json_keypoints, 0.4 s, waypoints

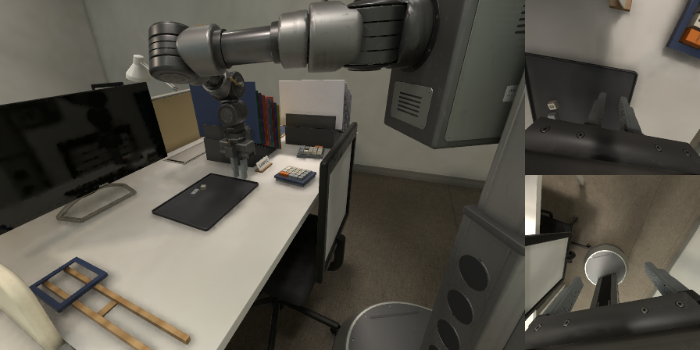R 351 -163 1034, 0 0 -100, 0 -100 0, 110. L 364 527 807, 0 0 -100, -59 -80 0, 24. Camera -437 486 1184, 90 -4 -43, -7 -100 -6
{"right": {"points": [350.8, -163.1, 1153.9, 350.8, -98.0, 1034.0, 350.8, -228.0, 1033.9]}, "left": {"points": [363.8, 527.0, 927.2, 350.5, 509.0, 807.2, 376.6, 544.4, 807.1]}}

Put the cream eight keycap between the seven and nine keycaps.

{"right": {"points": [351.0, -163.0, 1153.8, 351.0, -98.0, 1033.8, 351.0, -228.0, 1033.8]}, "left": {"points": [378.9, 646.4, 918.4, 373.3, 625.3, 798.4, 385.4, 667.6, 798.4]}}
